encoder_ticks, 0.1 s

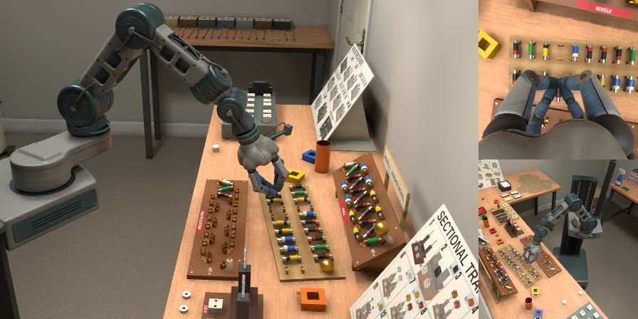R joints -6 71 32 105 -10 19 117, 484 -416 83, 32 -31 -90, -95 -10 -30, 7, tips 0 -9 153, 8 0 152, 0 17 156, -17 0 156. Torso joints 582. Base. Camera -587 -1161 794, 70 57 -44, 64 -77 1
1983,2857,2407,3239,1937,2259,3379,7,0,-9,153,8,0,152,0,17,156,-17,0,156,582,0,0,2048

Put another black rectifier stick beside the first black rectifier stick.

1936,2932,2303,3365,1916,2257,3269,0,0,5,143,-15,0,135,0,-15,134,16,0,134,582,0,0,2048
